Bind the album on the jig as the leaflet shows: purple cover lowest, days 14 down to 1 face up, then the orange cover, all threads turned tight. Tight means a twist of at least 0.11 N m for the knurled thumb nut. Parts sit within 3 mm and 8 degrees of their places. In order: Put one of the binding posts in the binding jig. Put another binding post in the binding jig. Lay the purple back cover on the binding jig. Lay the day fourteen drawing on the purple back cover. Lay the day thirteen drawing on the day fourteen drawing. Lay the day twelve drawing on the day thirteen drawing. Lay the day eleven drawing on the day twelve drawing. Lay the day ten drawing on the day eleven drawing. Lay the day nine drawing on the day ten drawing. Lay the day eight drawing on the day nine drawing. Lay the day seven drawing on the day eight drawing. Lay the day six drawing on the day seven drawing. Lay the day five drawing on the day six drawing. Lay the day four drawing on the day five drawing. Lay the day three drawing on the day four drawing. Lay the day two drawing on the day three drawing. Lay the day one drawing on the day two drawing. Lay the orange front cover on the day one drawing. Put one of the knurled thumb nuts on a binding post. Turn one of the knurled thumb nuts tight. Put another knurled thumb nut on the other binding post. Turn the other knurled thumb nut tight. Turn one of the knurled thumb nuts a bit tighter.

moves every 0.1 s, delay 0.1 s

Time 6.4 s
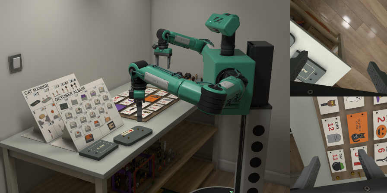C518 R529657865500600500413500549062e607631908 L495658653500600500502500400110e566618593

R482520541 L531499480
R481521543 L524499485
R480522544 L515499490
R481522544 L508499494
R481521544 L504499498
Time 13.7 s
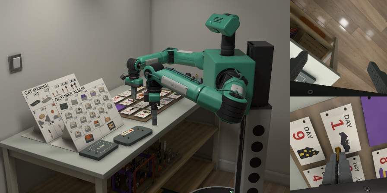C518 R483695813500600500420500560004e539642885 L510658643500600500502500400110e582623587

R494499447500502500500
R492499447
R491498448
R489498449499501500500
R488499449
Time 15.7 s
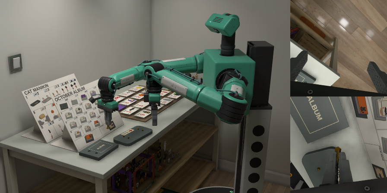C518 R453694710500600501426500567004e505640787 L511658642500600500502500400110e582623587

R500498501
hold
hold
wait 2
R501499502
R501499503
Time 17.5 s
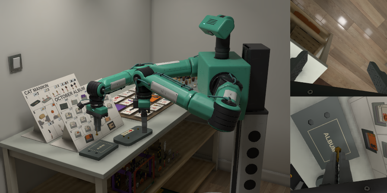C518 R440694689500600501426500567004e493640766 L498658621500600500502500400110e570623566

R503497504499500500500 B517528500
B509515500
hold
hold
hold
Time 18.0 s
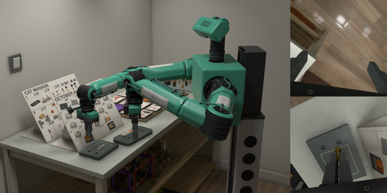C518 R433694677500600500426500567004e486640755 L491657609500600500502500400110e563623553

hold
hold
hold
hold
hold
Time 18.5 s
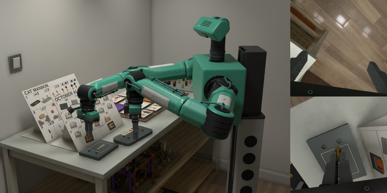C518 R433694677500600500425500567004e486640754 L491658609500600500502500400110e563623553

hold
hold
R501507500
R501516500
R500520499
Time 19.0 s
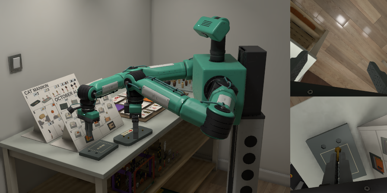C518 R433696677500600500425500567004e486642754 L491658609500600500502500400110e563623553

R500519499
R501514499
R501508500
R501503501
hold
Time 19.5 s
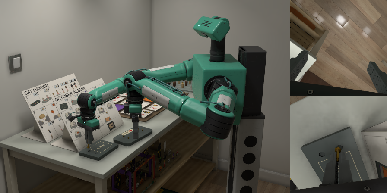C518 R433705676500600500426500567004e487645752 L491658609500600500502500400110e563623553

hold
R502502502500499500500
R502506503
R501507504
R501505503
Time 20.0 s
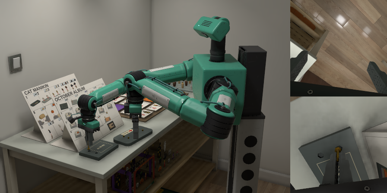C518 R433707677500600500425500566004e487646753 L491658609500600500502500400110e563623553

R502503502
R502502502
R502502503
R502502503
R501502502
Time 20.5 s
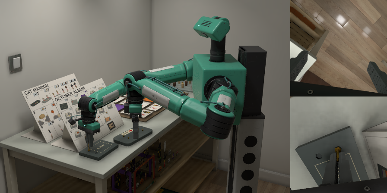C518 R433709677500600500425500566004e487647753 L491658609500600500502500400110e563623553

R501503500
hold
hold
hold
R501498501500499501514
hold
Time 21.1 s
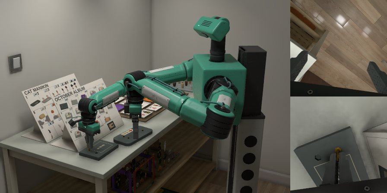C518 R434710677500600500425500566004e487648753 L491658609500600500502500400110e563623553

hold
hold
R501494502
R501484502
R505479509499500500510
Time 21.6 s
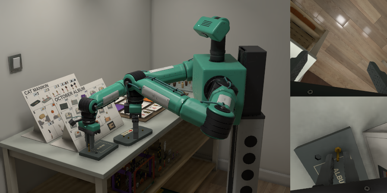C518 R433709677500600500424500565018e487647754 L491658609500600500502500400110e563623553

R513481523
R519486537
R523493544500499500500
R525498547
R526500548501499499500
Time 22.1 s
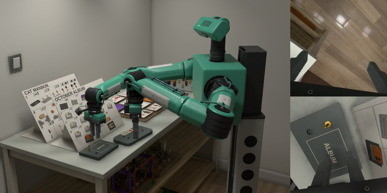C518 R440701691499600500424499565028e484645774 L491658609500600500502500400110e563623553

R526499549
R525499549500499499500
R525500548
R526500548500499499500
R525500548500499499500
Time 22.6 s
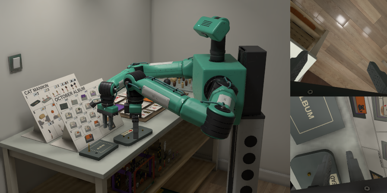C518 R455701720499600500423499563028e491646810 L491658609500600500502500400110e563623553

R525500549500499499500
R525500549
R525500549501499499500
R524500549
R524499550500499500500
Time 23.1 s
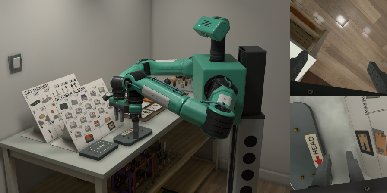C518 R467701744500600500422500562028e502646830 L491658609500600500502500400110e563623553

R524500550500499500500
R523500549500499499500
R522499549500498499500
R522499549
R522500549501499500500
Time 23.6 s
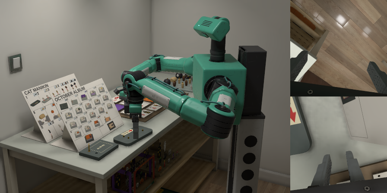C518 R480701774500600500420500560028e528644857 L491658609500600500502500400110e563623553

R522500550501499500500
R522499549500498500500
R522499549
R522500549
R522500548500499499500
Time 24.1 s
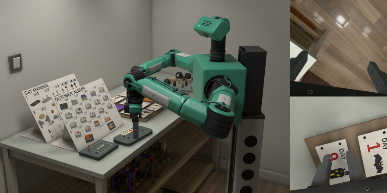C518 R492701801499600500418500558028e558638871 L491657609500600500502500400110e563623553

R522499549
R522499549501499500500
R522499549
R522499549500499500500
R522499549500499500500e543490499
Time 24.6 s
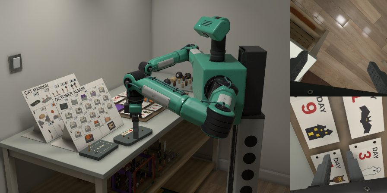C518 R504701828500600500417500556028e586630875 L491657609500600500502500400110e563623553

R521499548501499500500
R521499548500499500500
R522500549500499500500
R522499548501499500500
R522499548501499500500e526494493
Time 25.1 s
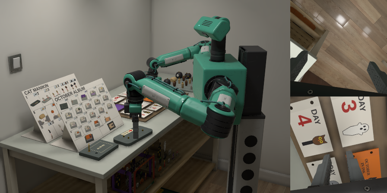C518 R514701853500600499416500555028e603626873 L491657609500600500502500400110e563623553

R522499549e524497493
R522499548500499500500e520498494
R522499548e516497495
R522499549501499500500e511498496
R522499548501498500500
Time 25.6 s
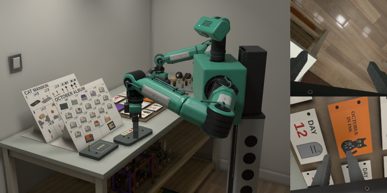C518 R526701880500600499415500553028e616623869 L491657609500600500502500400110e563623553

R522499548
R522499548
R521499547501499500500e501503500
R519499542e499505501
R516499533500499500500
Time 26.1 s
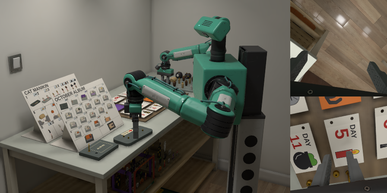C518 R538701907500600500414500551028e619623868 L491657609500600500502500400110e563623553

R511499523
R506499513
R503499506
hold
hold
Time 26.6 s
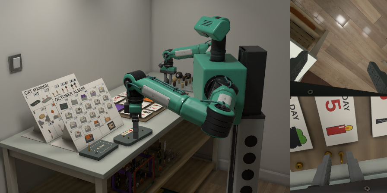C518 R543701918500600499414500550028e618624869 L491657609500600500502500400110e563623553

hold
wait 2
R501498498
R501498497
hold
hold
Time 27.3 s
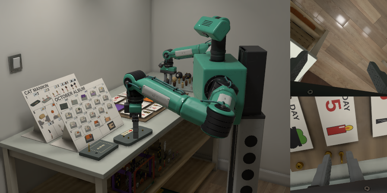C518 R543701918500600500414500550028e618623868 L491657609500600500502500400110e563623553

R502500502500492500500
R503500505501484500500
R503499506501482500500
R503499506500482500500e498504501
R503500505500482500500e499506501
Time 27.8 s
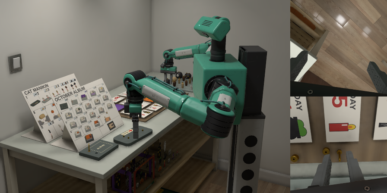C518 R543701920500600500405500530028e618624869 L491657609500600500502500400110e563623553

R503500506500482500500
R503500506500482500500
R503500505501482500500
R503501505501482500500
R503504504500484500500
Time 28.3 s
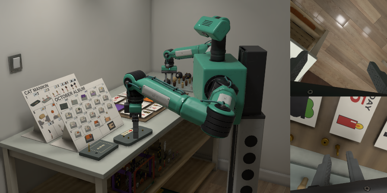C518 R545701923500600500400500495028e617625869 L491657609500600500502500400110e563623553

R502508502500490500500
R501512501
R501513501
R501513500
R501511499
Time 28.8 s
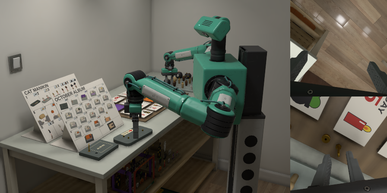C518 R545707925501600500402501483028e615625870 L491657609500600500502500400110e563623553

R501507499e500505500
R501503499e500503500
Re500501500
hold
R501499500500500501472
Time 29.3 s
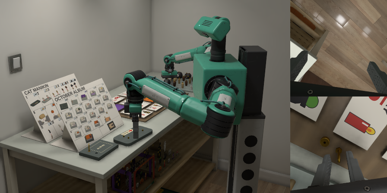C518 R545711925501600500401501483028e614627870 L491657609500600500502500400110e563623553

hold
R501498499
hold
R501497499
R501489500
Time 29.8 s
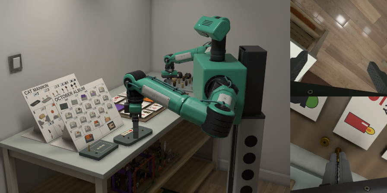C518 R545711925500600500401500483004e615627870 L491657609500600500502500400110e563623553

R501478499
R499468494
R496465488
R491475474e508497497
R485489461500499499500e507498497
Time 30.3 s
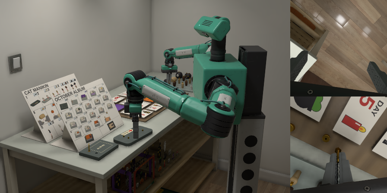C518 R544697921500600500401500483004e619624868 L491657609500600500502500400110e563623553

R481496453500498500500e505499498
R481499451499498500500e502499499
R481500450e500500500
R480500450499499500500
R480499450500498500500
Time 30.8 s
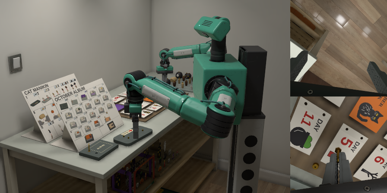C518 R534696898500600500402500481004e620623868 L491657609500600500502500400110e563623553

R480499449
R480499449499499500500e488503505
R480500450499498500500e485506506
R481499451e480506507
R481499450499499500500e477507508
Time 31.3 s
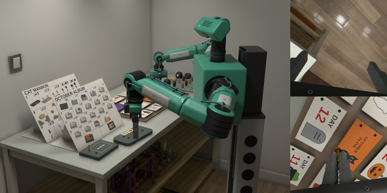C518 R523696870500600500403500478004e614624870 L491658609500600500502500400110e563624553

R480500450499498501500
R480500450
R480500450500499500500
R480499450500498500500
R480499451
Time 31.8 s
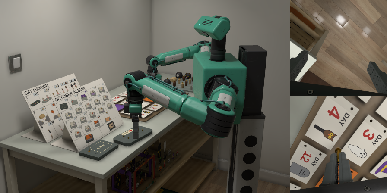C518 R510696839500600500403500475004e593628874 L491658609500600500502500400110e563623553

R481499451500499500500
R481500450499499500500
R480500450499498500500
R480499450
R481499450500499500500
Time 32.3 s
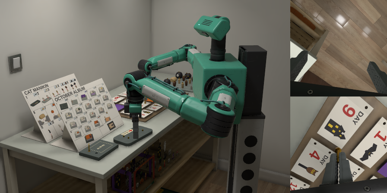C518 R500696815500600500404500472004e571633874 L491657609500600500502500400110e563623553

R481500450500498501500
R480500450
R480499450499499500500e444510476
R481499451500499500500e445507472
R481499451500498500500e448508469
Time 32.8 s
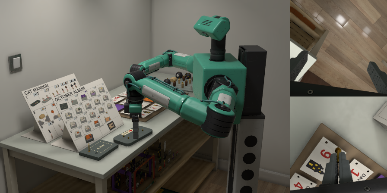C518 R489697787500600500405500470004e540641864 L491658609500600500502500400110e563623553

R480499450e451506467
R480499451499499501500
R481499451500498501500
R481499451
R481499450499499500500
